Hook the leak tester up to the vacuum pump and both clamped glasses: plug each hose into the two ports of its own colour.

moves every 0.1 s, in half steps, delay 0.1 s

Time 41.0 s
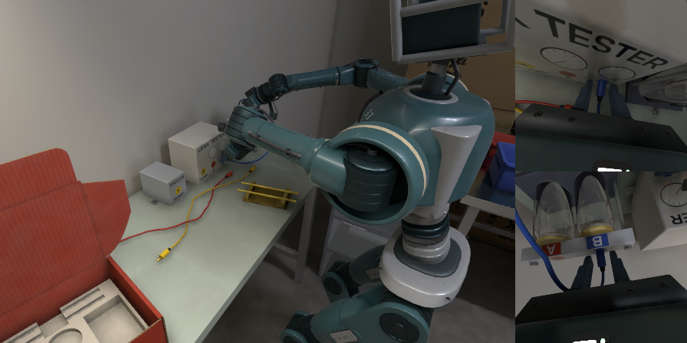C533 R492625547434564539451503413031e603579529 L479658513451575545552483584030e504582422

hold
L501502498
hold
hold
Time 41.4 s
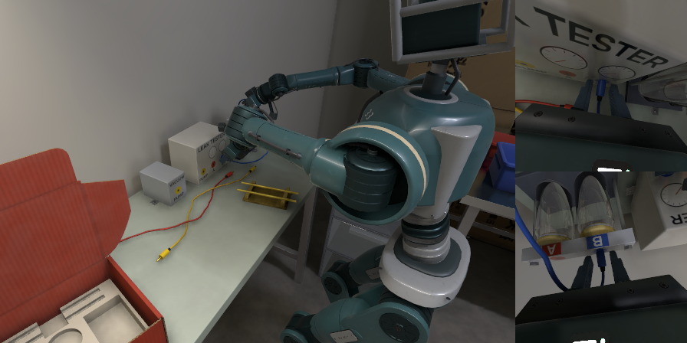C533 R493625547434564539451503413031e603579529 L479658513451575545552483584030e504582422

hold
R514488493 L511486490
R528474482 L519470479
R542456475 L521454461500496500500
R552448467497502501500 L515454440498488499500
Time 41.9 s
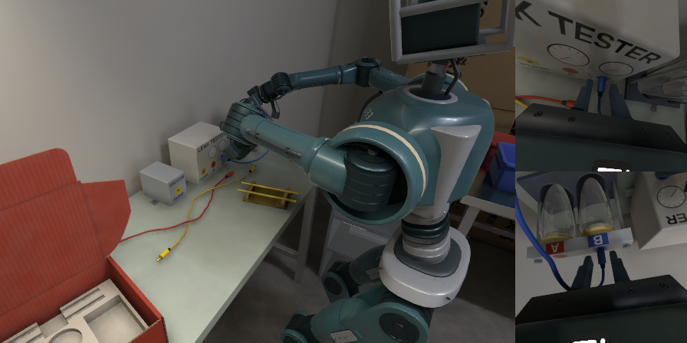C533 R497621544434564539451503413031e608577531 L482654510451575545551483584030e500576418

R557448460492508502500 L493470419496478500500
R554452456488514504500e542472505 L466490405494468498500
R543466456481520507500e527480503 L452504398494462498500e472478458
R532480458477524506500 L450508396494462498500e474484459
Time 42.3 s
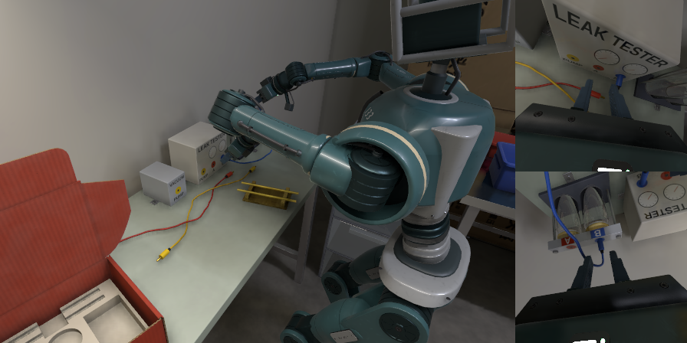C533 R508610536435565540445496417031e617572532 L479649492445576534535484592030e494569409

R526488460474526507500 L449508398493462500500e475490458
R523486460474526507500 L445506400493462500500e476492456
R526486460474526507500 L441506403494460498500e476500456
R526486460476528508500 L439506406494460498500e471518446
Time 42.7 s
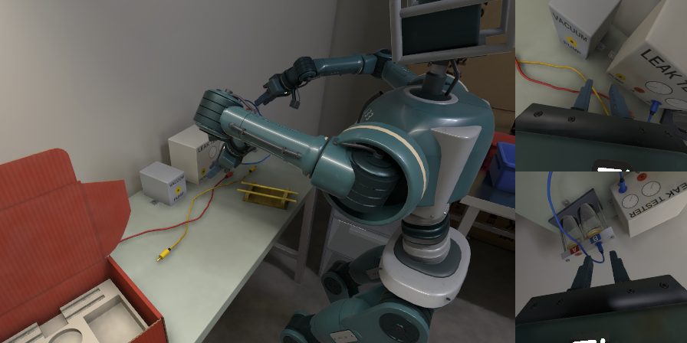C533 R514608528439569539432479429031e618572532 L469650472439577516511488599030e489567402

R526488460476528508500 L437508409494462498500
R523486460474526507500 L430508412494464498500
R523486460473526509500 L428506413494462498500
R523488460476526508500 L428506416493462500500
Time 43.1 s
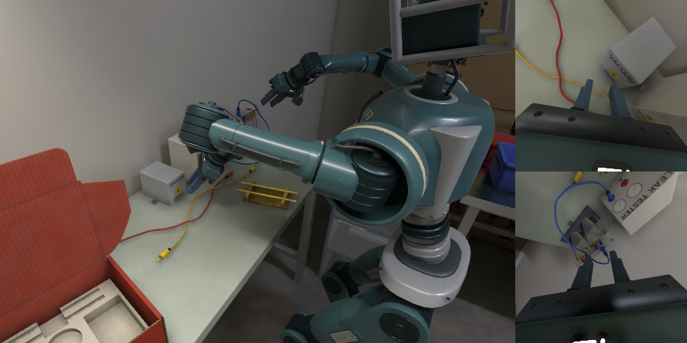C533 R519604519442573537422463450031e618571532 L455651452438578495482492598030e484570390

R523490460476526508500 L424506418494462501500
R519492463474526507500 L421506420496464500500e488526466
R516496465474526507500 L421506420494464498500
R513496465476526508500 L421506423494464498500
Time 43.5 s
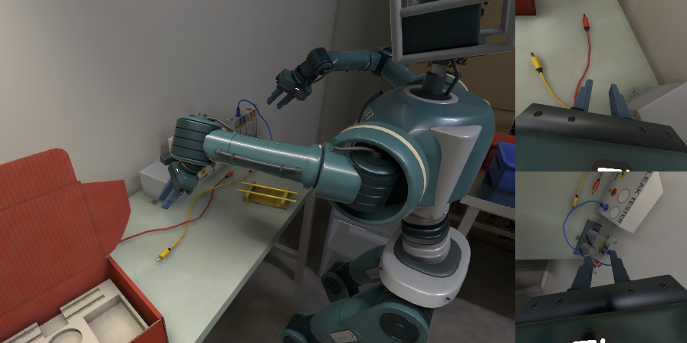C533 R525602510445576534417451475031e617570532 L439653433443578475455496589030e481574382

R512500467475526510500 L422506428496464500500
R508502469473526509500 L427506432496466500500
R504504472474526507500 L442504446496474500500
R501504472477524506500 L461502465497484501500
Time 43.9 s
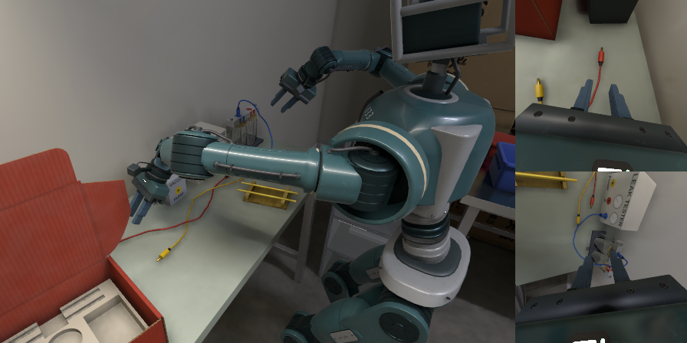C533 R527602503446579530418443502031e615570532 L422654416453577457432499573030e481579381

R501504484485516505500 L481500485499492502500
R500502496
hold
L500500500
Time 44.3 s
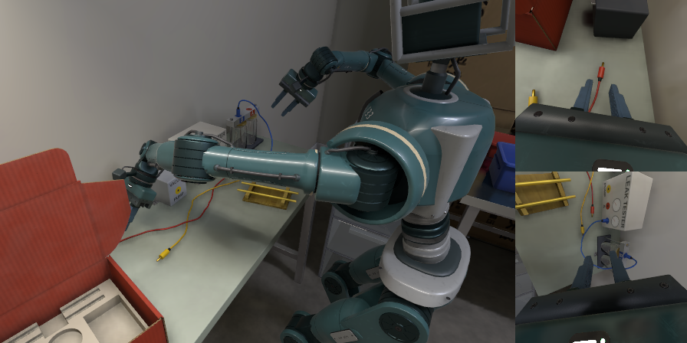C533 R527603499447580527421441518031e613571532 L417654412457577453426500568030e481581382

L498502499
L491508492
L484516485
L475528472500502500500
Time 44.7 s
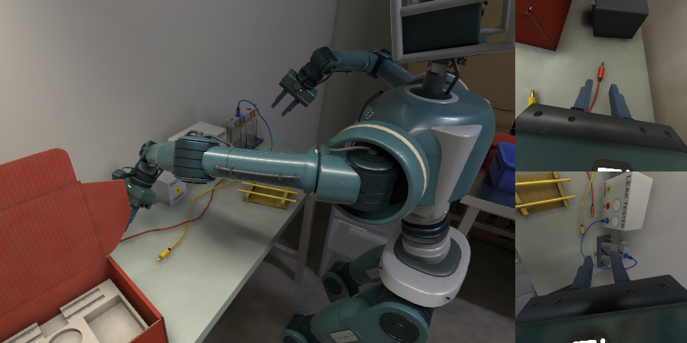C533 R527603499447580527421441518031e613571532 L417655411456577453427500568030e481582382

L471538467
L474540471
L481538481
L489534491499502502500
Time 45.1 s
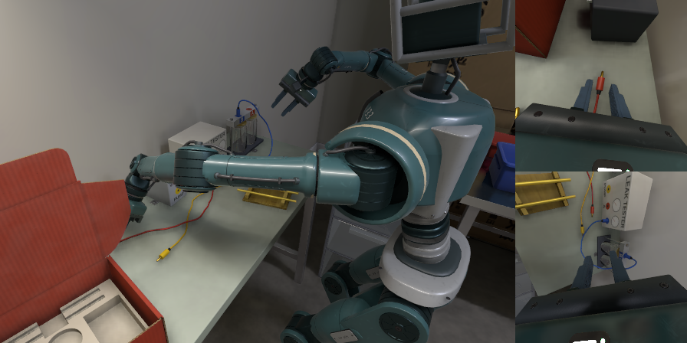C533 R527603499447580527421441518031e613571532 L410663404456577453427500569030e482589382

L495526497
L498514499
hold
hold
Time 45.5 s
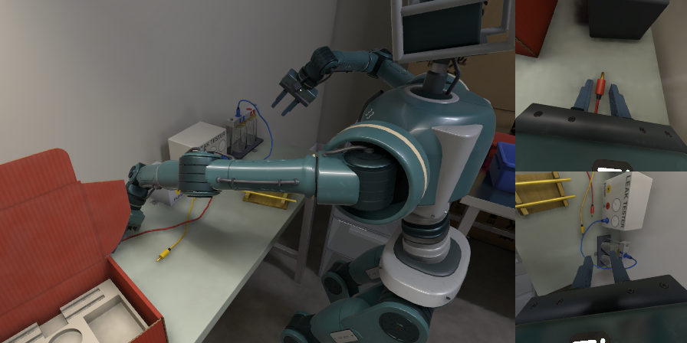C533 R527602499447580527421441518031e613571532 L410667403455576453428500569030e482591383

L501506498501498498500
L501502498502498497470
hold
hold
hold
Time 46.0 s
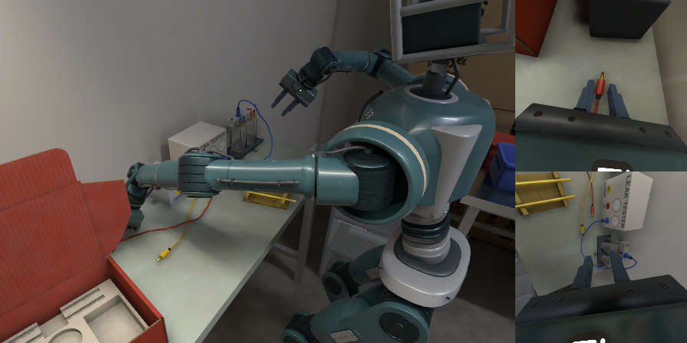C533 R527603499447580527421441518031e613571532 L409667404456577454427500569021e482591383

hold
hold
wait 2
R498504496496504502500 L506482499
R493508493491510503500 L509460501
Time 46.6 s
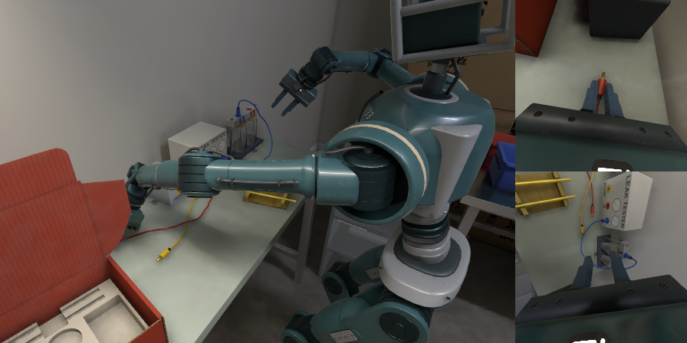C533 R527603499447580527421441518031e613571532 L410667404456577454427500569013e482591383

R488514490485516505500 L511432505498504503500
R484520487480520506500 L515412510498508506500
R484522485477524506500 L516398513497514508500e493422462
R483522482476526508500 L516394513493518510500e498428466
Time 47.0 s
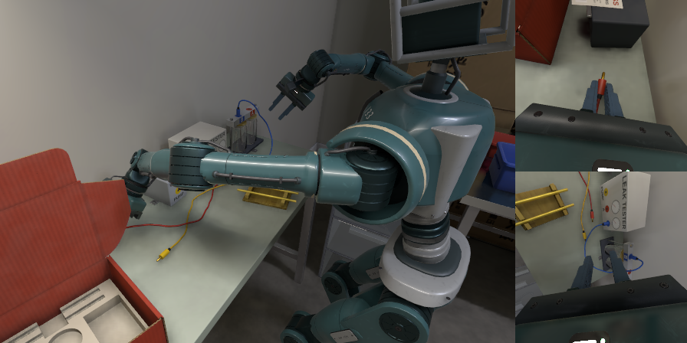C533 R524606497447581524427442536031e610574531 L413651405452575455430498572013e480576374

R482524484476526508500e483514496 L516392515493520515500e502442456
R482522484476526508500 L516392515493522515500e503454459
R480522483476526508500 L515388517493522515500e507452464
R480524483476526508500 L515390517493522515500
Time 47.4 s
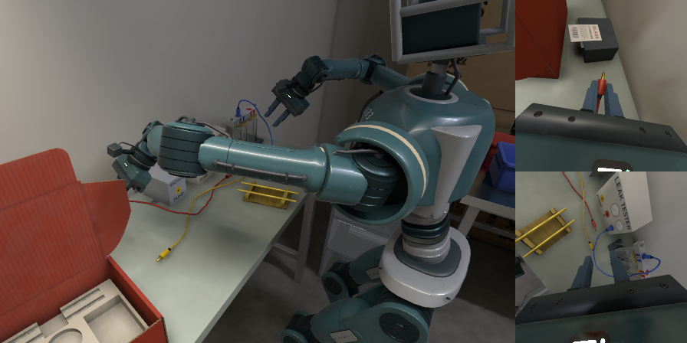C533 R521610494446582520438446557031e607577531 L416630408440569459441496581013e480567367

R482524484476526508500 L517390518493524515500
R482522484476524508500 L518392516493522515500
R482522484476524508500 L520392517493522515500
R482522484476526508500 L520396520494522513500e517454480
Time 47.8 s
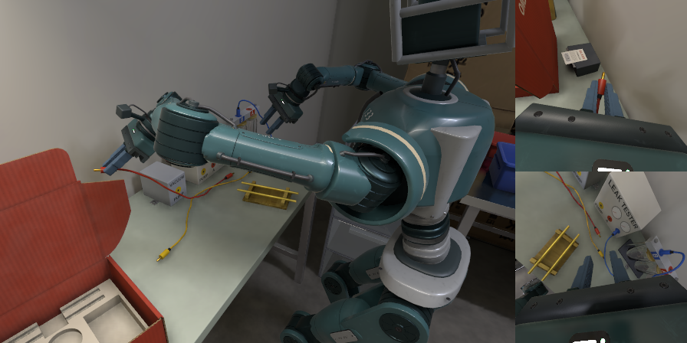C533 R516616490445582514456457579031e603584529 L420603412425558469458495591013e483555359

R480522483476526508500 L526400522494522513500
R479522484475526510500 L533402523494520513500
R481522485476526508500 L537408524494520513500
R482522484476526508500 L540412526494520513500
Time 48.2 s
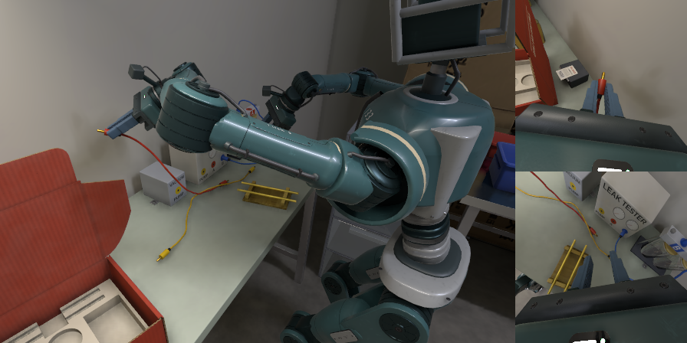C533 R512620486442581510473469591031e601588528 L426584416417551478472496596013e486548356

R480522483477526509500 L545418527497518512500e519464493
R480522483476526508500 L551422528497518512500e521462497
R481520485476524508500 L555430529495516511500
R484518487478522508500 L557436530496516509500e523462505
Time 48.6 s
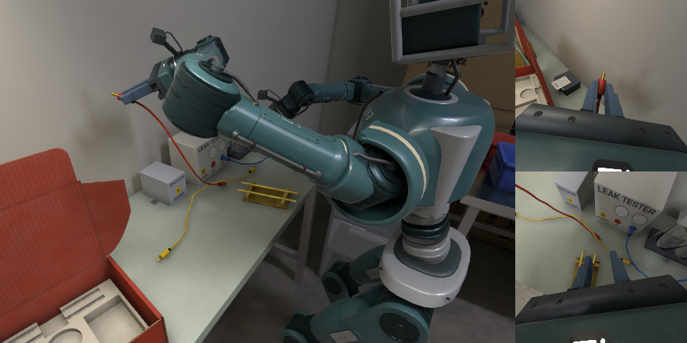C533 R508625483439579507493486599031e599595526 L436566422410542489487497599013e491540354

R488516490484516506500 L559442531498514511500e525460506
R491510492490512505500 L561450530499514509500e522466510
R495506497 L564456530497512508500
R498502499497502501500 L566460531497512508500
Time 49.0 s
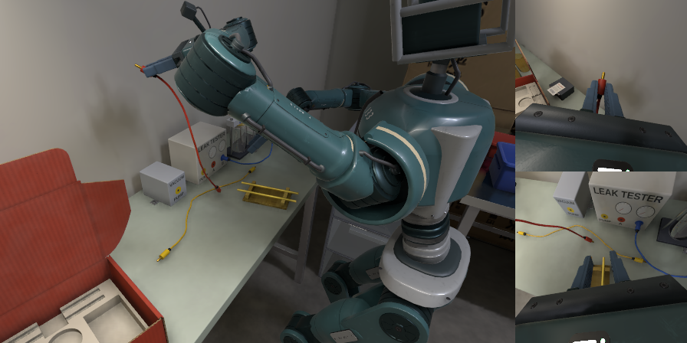C533 R505629481436577505507499600031e598600524 L449553429406535498498499600013e495532355

L566464531500510507500
L568470532501510506500
L567474529501508506500
L567476529498508506500
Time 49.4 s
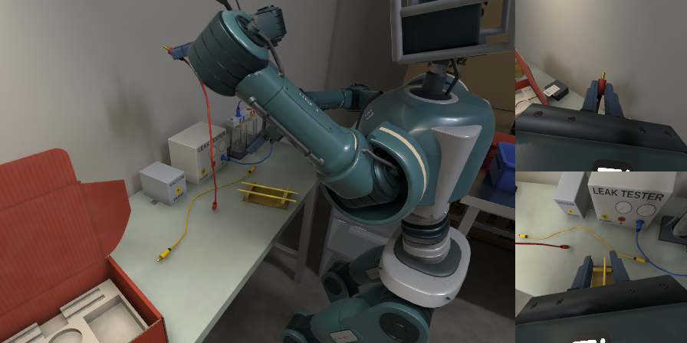C533 R505629480436577505508500600031e598600524 L463545436405530506506499600013e499527360

L556480524500506504500e524476522
L540486519501506503500e521480516
L521494509
hold
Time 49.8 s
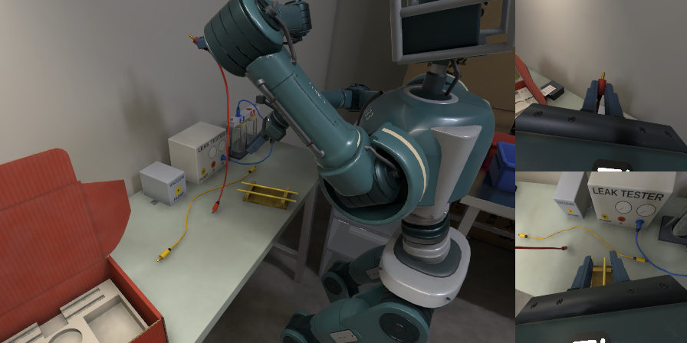C533 R505629481436577505508500600031e598600524 L475540442404526511511500599013e504522365

R500500500 L500500500
hold
hold
hold
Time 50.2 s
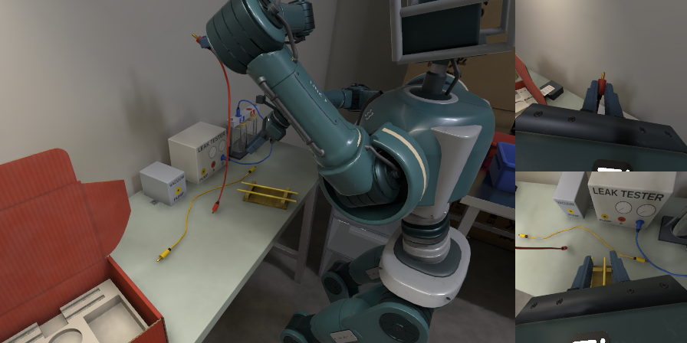C533 R505629480436577505508500600031e598600524 L476540442404526511512500599013e504522365

L497510493500496496500
L494522484499492490500
L490536475499486483500e503498492
L490550465500482478500e505496489
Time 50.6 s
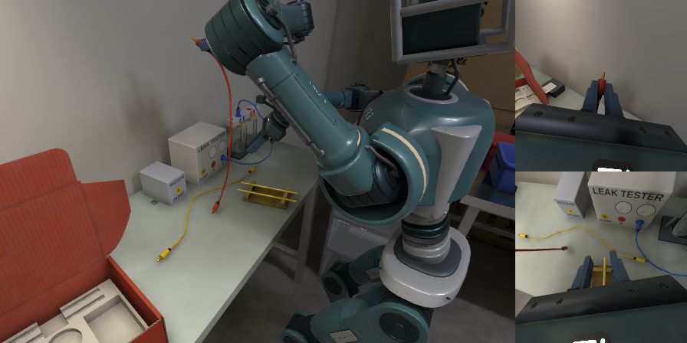C533 R505629481436577505508500600031e598600524 L476542440405530509509499600013e504522365

L493560460502480475500e499502487
L497568457501480472500e499502487
L503572462501480469500e493506488
L511574462503480469500e485516490
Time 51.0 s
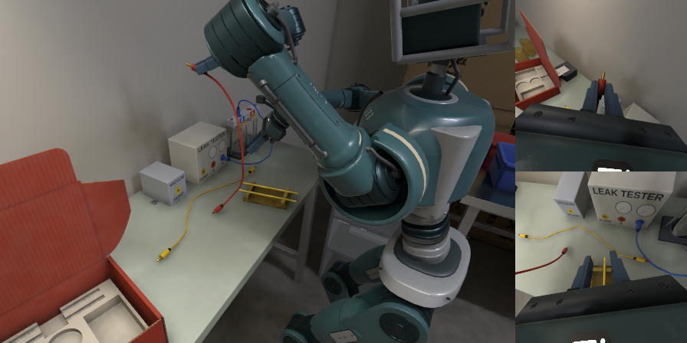C533 R505629480436577505508500600031e598600524 L474557431413549495493498600013e504523362

L516576465502482471500e479522489
L520576465502484471500e479524489
L527576470504486472500
L530576472505488474500
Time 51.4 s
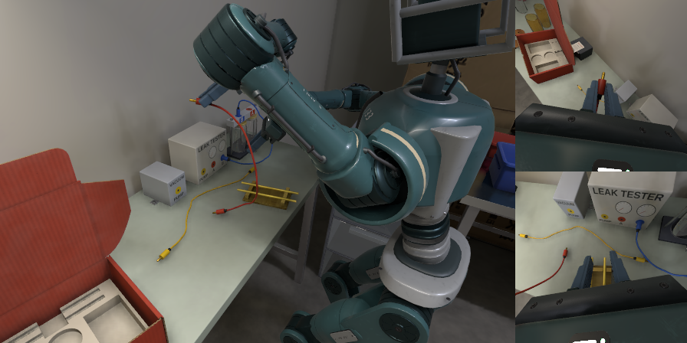C533 R505629480436577505508500600031e598600524 L477571424425565486481499598013e500526360

L532574476505488474500
L535570480505488474500
L538570482505490477500
L537566483504492479500
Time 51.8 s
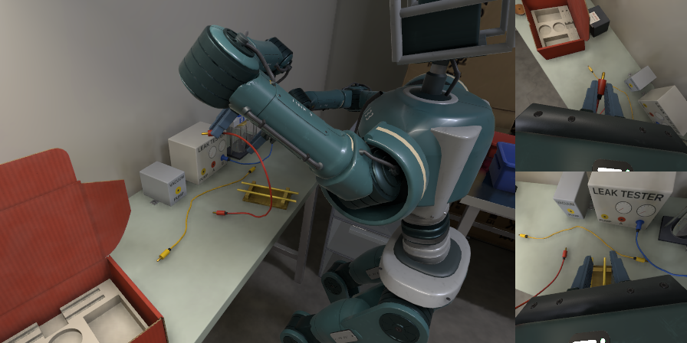C533 R505629480436577505508500600031e598600524 L484588419441579483472499596013e495532358

L531554485505494482500e488516492
L524538489504496486500
L512520496
hold
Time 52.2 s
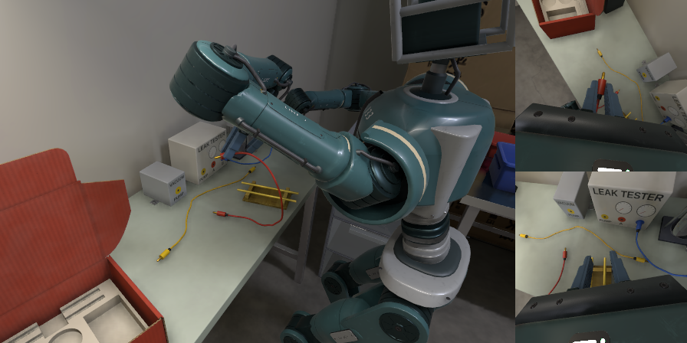C533 R505629480436577505508500600031e598600524 L491600416452586484467500595013e492536356

L500500500
hold
R499502497
R497508486
